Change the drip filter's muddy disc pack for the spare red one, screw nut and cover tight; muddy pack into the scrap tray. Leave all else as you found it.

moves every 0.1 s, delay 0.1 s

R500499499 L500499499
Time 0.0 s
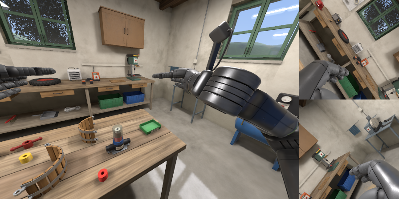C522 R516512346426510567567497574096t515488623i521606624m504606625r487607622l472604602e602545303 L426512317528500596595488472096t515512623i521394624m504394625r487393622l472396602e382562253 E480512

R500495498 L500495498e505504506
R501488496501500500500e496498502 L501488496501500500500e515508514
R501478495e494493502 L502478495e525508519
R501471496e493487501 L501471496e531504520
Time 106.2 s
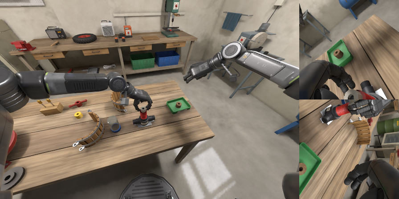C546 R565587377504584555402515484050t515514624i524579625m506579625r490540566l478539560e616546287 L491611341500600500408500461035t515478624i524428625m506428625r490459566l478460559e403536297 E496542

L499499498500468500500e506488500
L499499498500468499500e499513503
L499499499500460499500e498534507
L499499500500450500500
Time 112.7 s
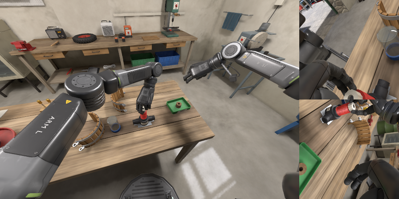C546 R565587377504584555402515485050t515514624i524579625m506579625r490540566l478539560e616546287 L490611340501600499543500590023t517473624i524435625m506435625r490457556l478458551e451552309 E496542

Lt498482495
Lt498485496i499507498m500507497
Lt499494499i500503499m500503499
Lt501500500i500499500m500499500
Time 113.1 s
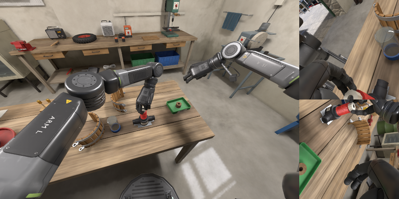C546 R565587377504584555402515484050t515514624i524579625m506579625r490540566l478539560e616546287 L490611340501600500544500590024t516473624i524435625m506435625r490457556l478458551e451552309 E496542

L500499499t501501500i500499500m500499500
L500499499500499500500t500502500i500498500m500498500
L500499499500488500500t500502500i500498500m500498500
L499499499500473500500t500503500i499497500m500497500
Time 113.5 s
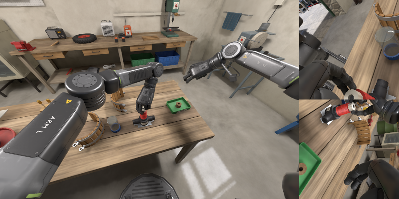C546 R565587377504584555402515485050t515514624i524579625m506579625r490540566l478539560e616546287 L491611340500600500543500590028t517476624i525433625m506432625r490457556l478458551e451552309 E496542

L498499499501454500500t500502500
L497499499500441500500t500500499i500499500
L497499499500435500500t499500500i500498500m500498500r500501502l500500502e444507498
L498499499500432500500r500502506l500501504
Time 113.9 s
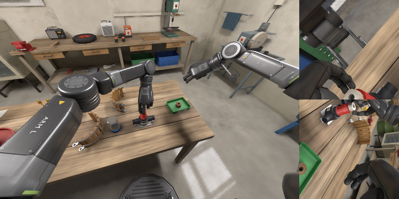C546 R565587377504584555402515484050t515514624i524579625m506579625r490540566l478539560e616546287 L491611340500600500485500599032t517477624i524430625m506430626r490457556l478458551e437555309 E496542

L499498499500432499500t499501501r500501504l501503504
L499498498500431499500r500503504l501502505e431498482
L499498498500434499500r500502504l500500503
L499499498500435499500t499500500l500500503e449480479
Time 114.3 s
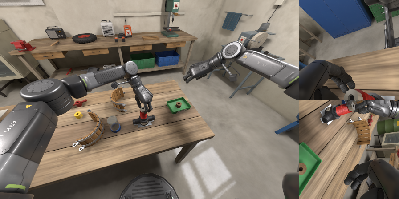C546 R565587377504584555402515484050t515514624i524579625m506579625r490540566l478539560e616546287 L491611341499600500414499551035t516478624i524429625m506428626r490460562l479461557e413554304 E496542

L500499498501444498500
L500499498501453499500r500499502
L500498498501460499500l501500501
L499499499500463499500e500461494
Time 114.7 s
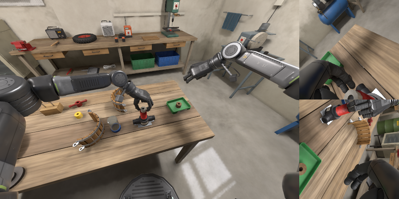C546 R565587377504584555402515485050t515514624i524579625m506579625r490540566l478539560e616546287 L491611341500600500400500490035t515478624i524429625m506428626r490461564l478461559e403547299 E496542

L499499499500465499500e505461495
L499499498500467500500e506476498
L500498498500468500500e501499501
L499500498500466500500e497517502
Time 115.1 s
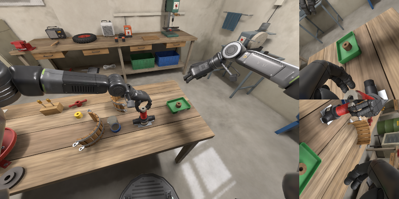C546 R565587377504584555402515485050t515514624i524579625m506579625r490540566l478539560e616546287 L491611341500600500415500448035t515478624i524429625m506428626r490460566l479461559e403535297 E496542

L499500500500461500500e500524506
L499498501500454499500
L500498500500447500500
L500498500501440500500e540503519
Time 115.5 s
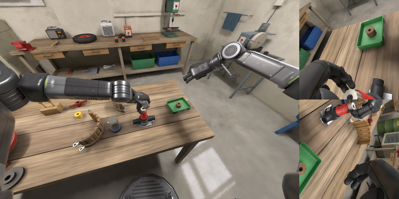C546 R565588377504584555402515484050t515514624i524579625m506579625r490540566l478539560e616546287 L491611340500600499449499414035t515478624i524429625m506428626r490460566l479461559e404541299 E496542

L500499499501435500500
L500499499500432500500e559505520
L499499499500431500500
L499499499499431501500e558509512
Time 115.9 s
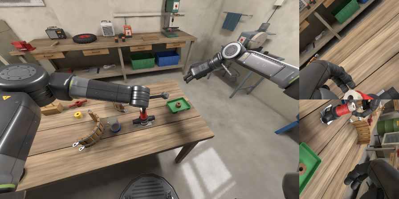C546 R565587377504584555402515485050t515514624i524579625m506579625r490540566l478539560e616546287 L491611341501600500527500404035t515478624i524429625m506428626r490460566l479461559e420543306 E496542

L499500498499434501500e555501507
L499499498499442501500e546496503
L499499498500455501500
L499498499500474500500e515509501
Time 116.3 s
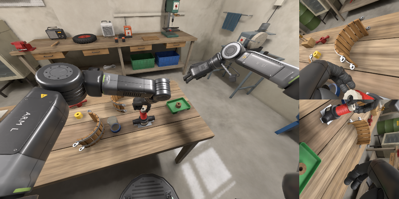C546 R565588377504584555402515484050t515514624i524579625m506579625r490540566l478539560e616546287 L490612341501600500590500456035t515478624i524429625m506428626r490460566l479461559e440545309 E496542

hold
L499499499500498500500
hold
hold
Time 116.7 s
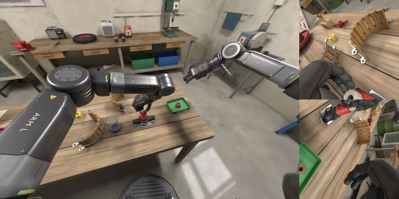C546 R565587377504584555402515484050t515514624i524579625m506579625r490540566l478539560e616546287 L490611341500600500598500478035t515478624i524429625m506428626r490460566l479461559e444547309 E496542

Lt500499500i500502500m500502500
Lt500495500i500505500m500506500
Li500505500
Lt500495500i500506500m500506500
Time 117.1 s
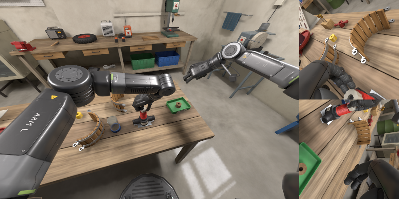C546 R565587377504584555402515484050t515514624i524579625m506579625r490540566l478539560e616546287 L491611341500600500598500478029t515475624i524432626m506432626r490460566l479461559e444547309 E496542

Lt500496500i500506500m500501500
Lt500495499i499503499m500503499
Lt501487497i499505498m500506497r500500498l500500498
Lt502480494i498509497m499510496r500500497
Ll501500497
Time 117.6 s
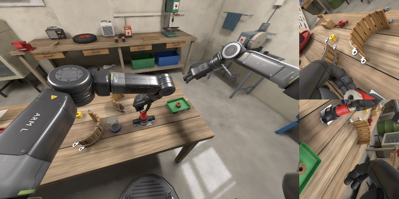C546 R565587377504584555402515484050t515514624i524579625m506579625r490540566l478539560e616546287 L491611341500600500598500478024t515473625i524434626m506434626r490460565l479461559e444547309 E496542

L499499499500510500500t502480494i499511497m500511496r500500497e499489499
L499499499500524500500m500511496r500500497l501499498e492482498
L498499499500541500500l500500498
L498499499500555499500r500500497l500500498
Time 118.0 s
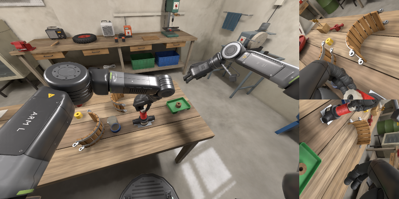C546 R565587377504584555402515484050t515514624i524579625m506579625r490540566l478539560e616546287 L491611341500600500592500460022t515472624i524435625m506434625r490460561l479460555e440542309 E496542

L499499499500563499500
L499499499500567500500i498510497r500499497l500499498
L499499499500567500500e446493486
L499499499500566500500
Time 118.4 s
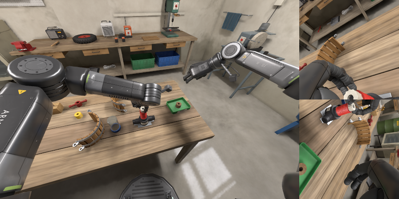C546 R565587377504584555402515484050t515514624i524579625m506579625r490540566l478539560e616546288 L491611341500600500534500406022t516472624i524435625m506435625r490460558l479460553e422538306 E496542

L500499499500564500500r500499499l500499498e449496481
L499499499501560499500
L499499499500554499500
L499499499500546499500t500480493r499499499e480497490
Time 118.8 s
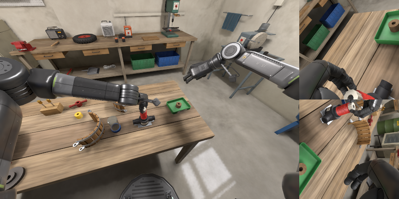C546 R565588377504584555402515484050t515514624i524579625m506579625r490540566l478539560e616546287 L491611341500600500455500411022t516472624i524435625m506435625r490459557l478459551e405538299 E496542

L500499499500539500500
L500499499500535499500
L500499499500535499500e493518500
L500498499501535499500e492537502
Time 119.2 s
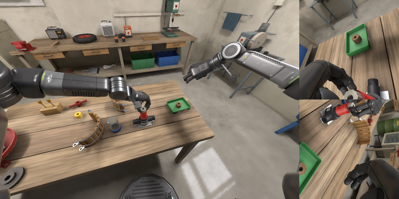C546 R565588377504584555402515485050t515514624i524579625m506579625r490540566l478539560e616546287 L491612340499600500420499439022t515472624i524435625m506435625r490458556l478458551e403537297 E496542

L499498499501536500500e494548503
L499499499500537500500
L499499499500542500500
L499499499500549500500
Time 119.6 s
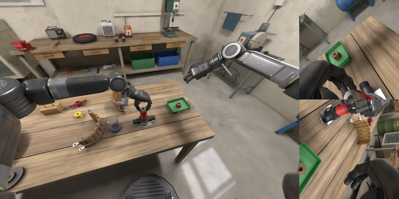C546 R565587377504584555402515484050t515514624i524579625m506579625r490540566l478539560e616546287 L491611340500600500401500486022t515473624i524435625m506435625r490458556l478458551e403554299 E496542

L500499499501556500500e538518518
L500499499501561500500
L500499499501565500500
L500499499500568500500e571500519
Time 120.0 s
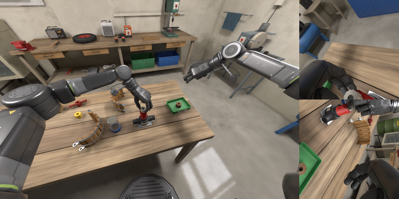C546 R565587377504584555402515485050t515514624i524579625m506579625r490540566l478539560e616546287 L491611340500600500411500546022t515473624i524435625m506435625r490458556l478458551e413559304 E496542

L500499499500566501500
L500498499501561501500t501480494m500509497r500499500
L499499499501555501500e554492504
L499498499501549501500
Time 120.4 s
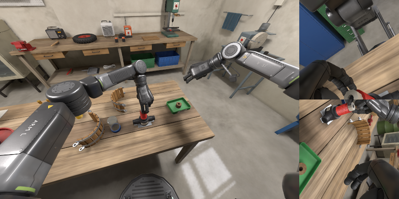C546 R565588377504584555402515485050t515514624i524579625m506579625r490540566l478539560e616546287 L491612340501600500474501597022t516473624i524435625m506435625r490458556l478458551e437559309 E496542

L499498499501542501500e534485500
L499499499501536501500e525482498
L499499499501529501500t497479494m500507497
L498499499501518501500
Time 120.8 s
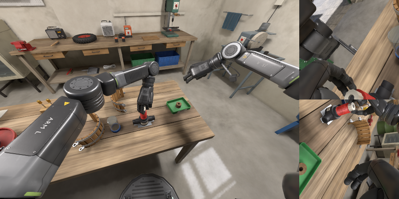C546 R565587377504584555402515485050t515514624i524579625m506579625r490540566l478539560e616546287 L491612340501600499535500594022t519473624i524435625m506436625r490457556l478458551e451553309 E496542

hold
Lt494480493
hold
Lt494483495i499509498m500506498
Lt498493498i500504499m500503499
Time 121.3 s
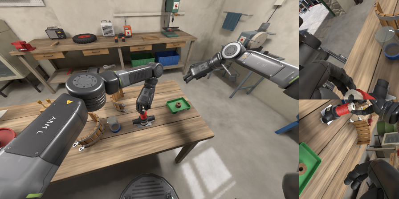C546 R565587377504584555402515485050t515514624i524579625m506579625r490540566l478539560e616546287 L490612340500600500544500590023t519473624i524434626m505436625r490457556l478458551e451552309 E496542

Lt501500500i500499500m500499500
L499499499t500501500i500499500
L499498499t500502500i500498500m500498500
L499488499t499502500i500498500m500498500e503488499
L498476499501499500500t499504500i500496500m500495500e502477499
L492470497501490500500t498509500i500491500m501489500r500502504l500501501
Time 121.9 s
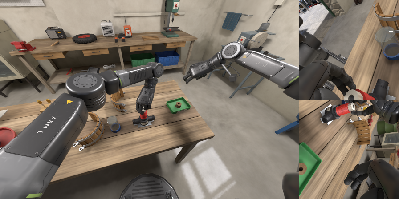C546 R565587377504584555402515484050t515514624i524579625m506579625r490540566l478539560e616546287 L490609340500600500544500590029t519476624i524432626m505433626r490457556l478458551e452548309 E496542

L484473494500477500500t497513500i500486500m501485500r500501504l501502505
L474483492500462499500t497516500i500483500m501483500r500500505l500501504e450501502
L467493491500452499500r500501505l500501503
L464500490500446499500r500501505l501502503
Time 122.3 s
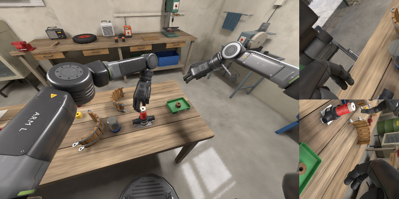C546 R564587377504584555402515484050t515514624i524579625m506579625r490540566l478539560e615546287 L484601339500600501512499599061t516491625i524415626m506415626r490458561l478460555e434546309 E496542

L464502489499446500500r500502503e424505483
L465502488499445500500r500500502l501501502e424500475
L465502488499445499500l500500501e426497468
L465501489500445499500
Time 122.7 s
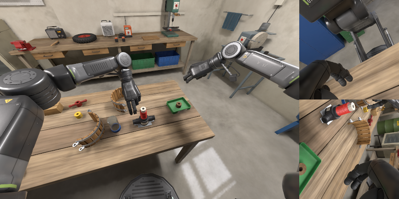C546 R565587377504584555402515484050t515514624i524579625m506579625r490540566l478539560e616546287 L471602335499600500445499584068t515495624i524411626m507412625r490460565l479462558e406546301 E496542

L464502489500445499500l500499501
L464502490500445500500e439497450
L464502490500445500500e446492446
L466502490500448499500l500500501e456491448
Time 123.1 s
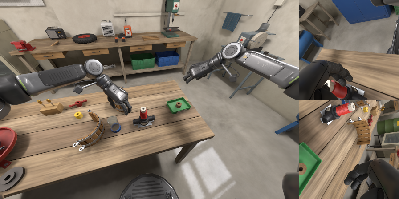C546 R565587377504584555402515484050t515514624i524579625m506579625r490540566l478539560e616546287 L460603332500600500407499536068t515495624i524411626m507412625r490460566l479461559e388546288 E496542

L470502490500452499500
L478511492500465499500
L487519496500479500500
L495518499500491500500
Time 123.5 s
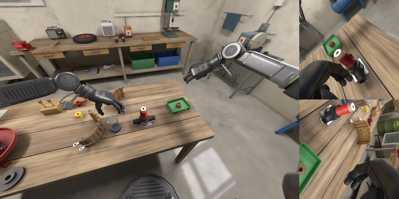C546 R565587378504583555402515484050t515514624i524579625m506579625r490540566l478539560e616546288 L449605330500600500403500475068t515495624i524411626m507412625r490460566l478461559e373543270 E496542

hold
L500501499
hold
hold
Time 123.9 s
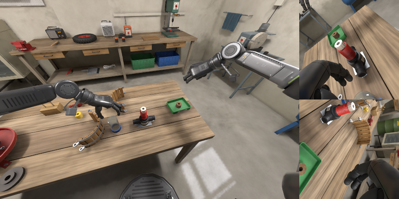C546 R565588378504584555402515484050t515514624i524579625m506579625r490540566l478539560e616546288 L447610329500600500405500468068t515495624i524411626m507412625r490460566l478461559e372545269 E496542

L499508499t500496500i500503500m500504500
L499519499i500504500
L499530499t500499500i500499500m500501500
L499532499t500494500i499502500m500503500e502510505
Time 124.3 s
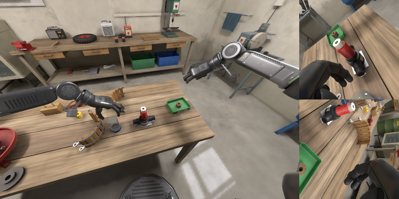C546 R565587378504584555402515485050t515514624i524579625m506579625r490540566l478539560e616546288 L447614329500600500405500468062t515492624i524414626m507415626r490460566l478461559e372547270 E496542

L499529500t500499500i500502500m500501500e502508505
L499522499t500494500i500503500m500503500e502506504
L500513499t499501500m500499500
hold
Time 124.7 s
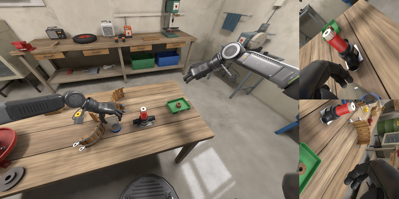C546 R565588378504584555402515484050t515514624i524579625m506579625r490540566l478539560e616546288 L447625329500600500405500468057t516488624i524416626m506417626r490460566l478461559e373550271 E496542

hold
hold
Lt500501500
Lt500495500i500504500m500505500
hold
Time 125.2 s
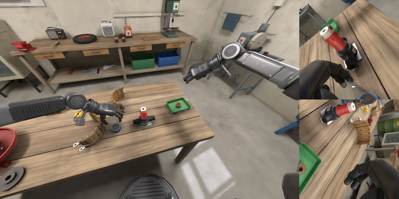C546 R565588378504584555402515485050t515514624i524579625m506579625r490540566l478539560e616546288 L447626329500600500405500468059t515490624i524416626m507416626r490460566l478461559e373551271 E496542

Li500505500m500505500
Lt500496500i500505500m500505500
Lt500501500i500505500m500505500
Lt500495499i500502499m500502499
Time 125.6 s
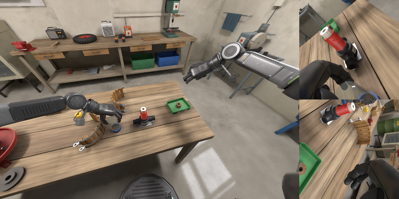C546 R565588378504584555402515485050t515514624i524579625m506579625r490540566l478539560e616546288 L447626329500600500405500468051t515487625i524421626m506421626r490460566l478461559e373551271 E496542

Lt501483498i499506499m500506498r500500498l501499498
Lt502471494i499511498m499510497r500500497
L501492499500496500500t502471494i499514498m499513497l501499497
L503480500500488500500t502471493i499516497m500515496r500500497
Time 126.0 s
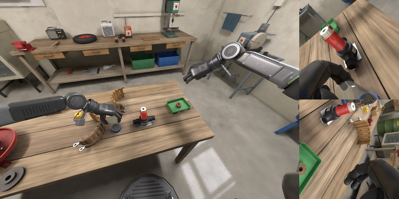C546 R565588378504584555402515484050t515514624i524579625m506579625r490540566l478539560e616546288 L447626329500600500405500468048t515484624i524422625m506422625r490459564l479461558e373551271 E496542

L505464501500479500500i498516497r500500497l500500498
L508451501500471500500m500515496l500500498
L509443501500466500500t503471493r500500497l500500498
L511440501500463500500
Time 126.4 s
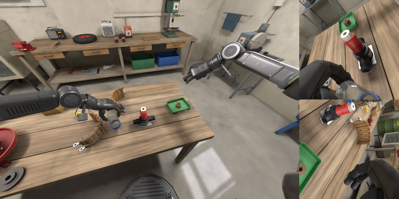C546 R565588378504584555402515484050t515514624i524579625m506579625r490540566l478539560e616546288 L450609330500600500422500438047t515484624i524422625m506422625r490460560l479460555e372541268 E496542

L512440502500460500500r500499497l500499498e508474502
L517445504500455500500e516473514
L523454506500452499500e528471528
L532469508500448499500r500499498l500499498e546468545
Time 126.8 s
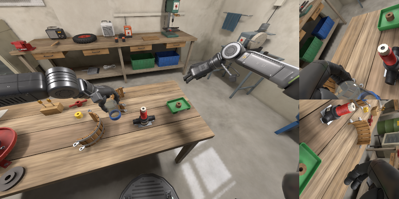C546 R565587378504584555402515484050t515514624i524579625m506579625r490540566l478539560e616546288 L455589331500600500466500406047t515484624i524422625m506423625r490459558l478459553e377530271 E496542

L539483510500446499500e564467555
L544493511500444500500e581470559
L546497511500444500500e590474552
L546498511500443500500e597478542
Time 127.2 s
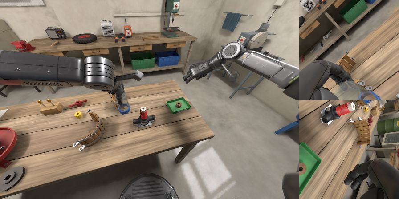C546 R565587378504584555402515485050t515514624i524579625m506579625r490540566l478539560e616546288 L468584335500600500526500403047t515484624i524422625m506423625r490458556l478458551e395521286 E496542

L545499510500444500500e595488532
L541498509500448500500e585499523
L536500507500454500500
L526506506500466500500
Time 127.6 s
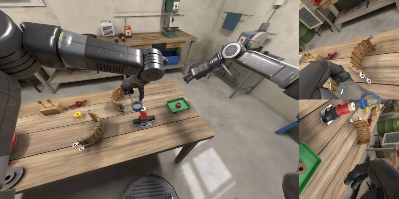C546 R565588377504584555402515485050t515514624i524579625m506579625r490540566l478539560e616546287 L484584339500600500582500443047t515484624i524422625m506423625r490458556l478458551e429516299 E496542

L515511504500480500500e529519510
L505509501501491499500e512515507
hold
hold
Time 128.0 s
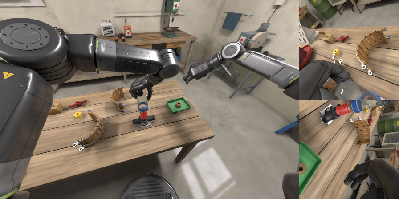C546 R565588377504584555402515484050t515514624i524579625m506579625r490540566l478539560e615546287 L490587340500600500594500466047t515484624i524422625m506423625r490458556l478458551e443522303 E496542

hold
L500501499
L500512499
L499525499
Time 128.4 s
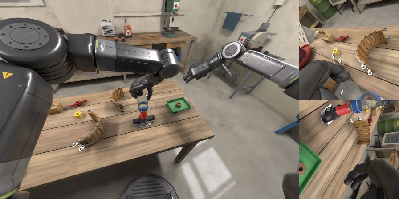C546 R565587377504584555402515485050t515514624i524579625m506579625r490540566l478539560e616546287 L491588340500600501594500466047t515484624i524422625m506423625r490458556l478458551e443522303 E496542

L498537499e501524509
L499541499500500500500e500533511
L500539498e501533510
L500533498e502531508
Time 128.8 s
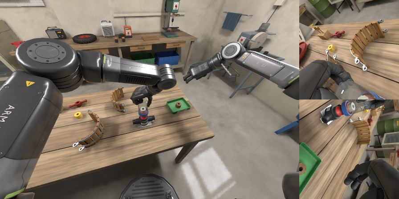C546 R565588377504584555402515485050t515514624i524579625m506579625r490540566l478539560e616546287 L491604340500600500594500466047t515484624i524422625m506423625r490458556l478458551e443533307 E496542

L499524499e499523505
L499515499e499520504
L499507499
Lt501471493r499499500
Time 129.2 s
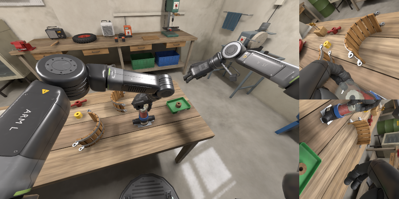C546 R565587377504584555402515485050t515514624i524579625m506579625r490540566l478539560e616546287 L490611340500600500594500466047t515484624i524422625m506422625r490458556l478458551e443541308 E496542

hold
hold
L499500499500514500500
L499500500500529500500
L499500500500547500500e472486496
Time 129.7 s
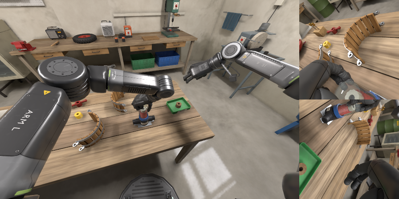C546 R565588377504584555402515484050t515514624i524579625m506579625r490540566l478539560e616546287 L490611340500600500590500457047t514484624i524422625m506422625r489457556l478458551e440540308 E496542

L499500500500558500500
L499500499500565500500e452487491
L499500499500567500500e447490487
L499500499500566500500
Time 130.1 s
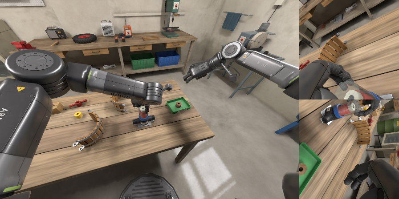C546 R565587377504584555402515484050t515514624i524579625m506579625r490540566l478539560e616546288 L490611341500600500548500412047t514484624i523422625m506422625r489457556l478458551e429535307 E496542

L499500499500565500500e447499482
L499500499500559499500
L499500498500553499500e470496485
L500501498500546499500e485488489
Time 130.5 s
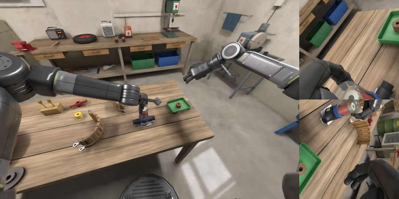C546 R565588378504584555402515484050t515514624i524579625m506579625r490540566l478539560e616546288 L491612341500600500461500408047t514484624i523422625m506422625r489457556l478458551e408535300 E496542

L500500498500540500500t504471493
L499500499500535500500
L499500499500532499500
L499500499500531499500
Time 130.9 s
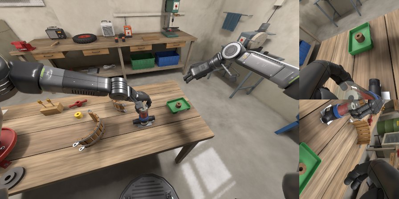C546 R565588377504584555402515485050t515514624i524579625m506579625r490540566l478539560e616546287 L491611341499600500421500439047t514485624i523422625m506423625r489457556l478458551e405532297 E496542

L500500498500533499500
L500500498500536500500e496538506
L500500498500538500500
L500500498500543500500
